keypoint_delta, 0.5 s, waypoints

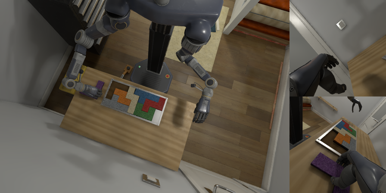R -369 1117 270, 3 99 10, 94 0 -33, 43, tips 16 17 124, 21 75 126, 4 75 125, -12 75 121, -28 71 109. L 341 985 66, -18 80 -57, 28 60 75, 68, tips 15 -6 124, 21 -88 126, 4 -88 125, -13 -89 121, -28 -91 108. Base. Camera 1956, 0 98 20, 100 -1 0

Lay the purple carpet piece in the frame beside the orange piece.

R501454501519500496488499499t504541486i500475493m500486496r501495499l501498500 L500500500502503503499498496t500500500i500500500m500500500r500500500l500500500 B500500500
